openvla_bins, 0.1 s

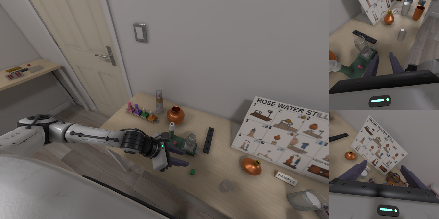R 573 200 202, 27 -18 95, 91 -27 -31, 128. L 84 218 490, 72 45 54, 17 64 -75, 40. Base. Head 20 46. Camera 1341, 0 -70 -72

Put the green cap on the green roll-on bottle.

128 128 128 128 128 128 255 135 140 128 134 134 128 80 128 128 128 128 128
